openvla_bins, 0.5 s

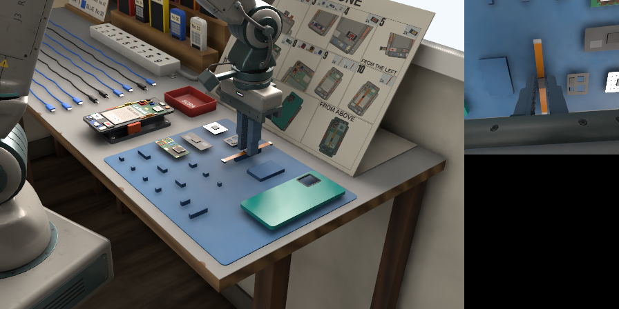R 28 -16 991, -3 86 51, -63 -41 66, 15. Camera 509, 3 -86 -50

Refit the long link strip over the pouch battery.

128 128 128 127 129 127 7
